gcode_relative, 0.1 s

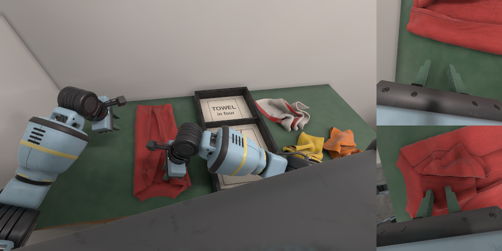R 385 -7 819, 4 38 -93, 99 -14 -1, 26. L 602 137 884, 36 -18 -92, -92 9 -38, 36. Base. Head -15 52. Camera 130 -20 1398, 59 -16 -79, -26 -97 0

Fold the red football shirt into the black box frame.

T1 G91 G1 X0.0 Y0.0 Z0.0 A-0.1 B-0.1 C0.0 S25.7
